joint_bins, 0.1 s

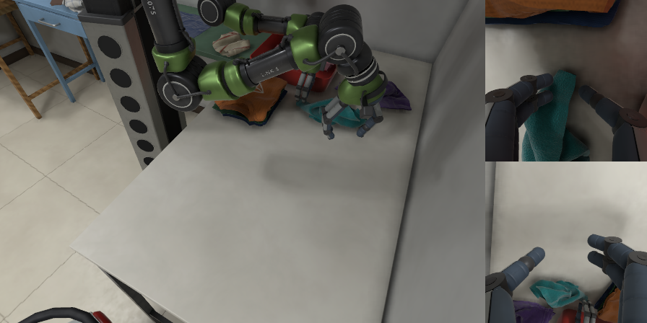R joints 3 0 122 8 -83 170, 502 -229 203, 0 0 -100, -99 -15 0, 52, tips 0 -35 145, 12 34 146, -12 34 147. L joints -17 -6 102 -22 -94 -93, 410 118 37, -9 -29 -95, 31 90 -30, 31, tips 0 24 146, 12 -24 147, -12 -23 146. Torso joints 709. Base. Camera 364 -755 659, -13 64 -76, 98 20 0

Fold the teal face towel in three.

128 128 128 128 128 128 106 128 128 128 128 128 128 128 128 128 129 128 127 129 130 127 63 128 128 128 128 128 128 128 128 128 128 128 128 128
